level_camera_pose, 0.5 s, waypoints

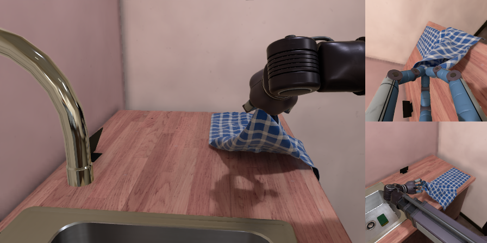R 171 184 720, 6 43 90, -2 90 -43, 3, tips 0 -11 144, 8 3 143, -8 3 144. Camera 369, 0 30 95, 100 1 0
R543546430506543590498590457003t500500500i500500500m500500500

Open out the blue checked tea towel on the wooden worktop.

R542577428506543590498590457000t500502499i496499498m505498498
